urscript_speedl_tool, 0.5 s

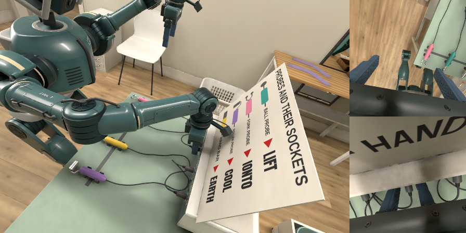R 182 510 371, 17 98 -6, -32 0 -95, 32. L 35 293 737, 0 100 0, -22 0 -98, 110. Base. Camera 572, 14 70 70, 98 -20 0

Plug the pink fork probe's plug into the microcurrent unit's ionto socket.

speedl(in_tool([-0.001, 0.001, -0.013, 0.00, 0.00, 0.00]), a=5) # right
rq_move(149) # right
speedl(in_tool([0.000, 0.000, 0.000, 0.00, 0.00, 0.00]), a=5) # left
rq_move(0) # left
set_base([0.000, 0.000, 0.000])
